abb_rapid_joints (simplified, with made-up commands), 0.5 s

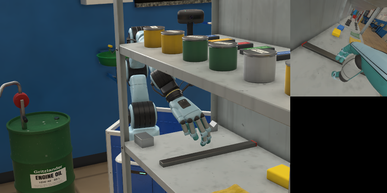R joints -32 -36 69 74 34 37 -30, 681 395 47, -10 24 -97, 70 71 10, 45, tips 18 24 148, 28 87 149, 7 87 149, -12 48 78, -26 46 71. Camera 2087 747 625, -89 -35 -28, -36 93 -3
MoveAbsJ [-32.4,-36.1,69.4,73.6,34.0,37.4,-29.8], v10, fine, tool0;
g_MoveTo 45.1;
Set_thumb [18.0,23.8,148.3];
Set_index [28.0,86.6,149.4];
Set_middle [7.1,86.9,149.3];
Set_ring [-11.9,47.7,78.4];
Set_little [-25.7,46.4,70.6];

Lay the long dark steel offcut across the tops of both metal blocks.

MoveAbsJ [-36.7,-33.0,67.2,73.4,22.5,30.6,-21.8], v50, fine, tool0;
g_MoveTo 38.7;
Set_thumb [18.1,29.4,147.1];
Set_index [28.0,83.0,148.2];
Set_middle [7.1,83.3,148.1];
Set_ring [-11.9,48.7,78.3];
Set_little [-25.5,46.6,70.1];
